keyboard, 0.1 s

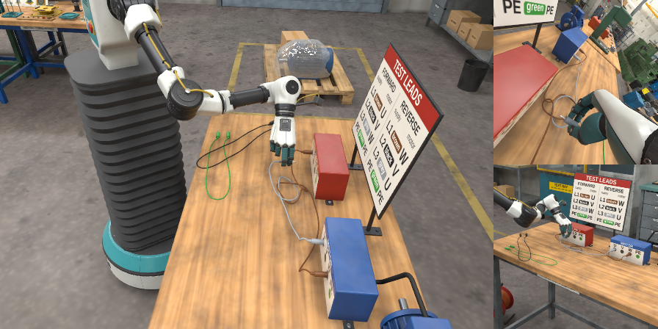R 141 693 931, 0 100 0, -7 0 -100, 9, tips 15 35 125, 24 58 125, 6 59 126, -10 43 56, -22 42 51. Base. Camera 780, 1 61 79, 100 -2 0

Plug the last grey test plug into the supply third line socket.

> w1 x9
